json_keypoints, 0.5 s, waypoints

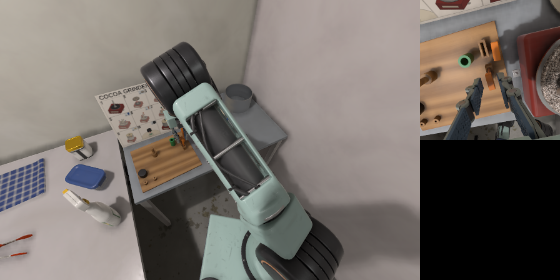R 465 373 98, 0 0 -100, 62 -78 0, 31. Base. Camera -8 147 769, 58 10 -81, 17 -99 0
{"arm": {"points": [465.5, 372.7, 217.7, 449.4, 393.2, 97.8, 481.1, 353.1, 97.6]}, "base": [0.0, 0.0, 0.000]}

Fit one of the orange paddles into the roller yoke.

{"arm": {"points": [464.7, 373.3, 218.2, 458.6, 381.2, 98.2, 471.1, 365.4, 98.2]}}
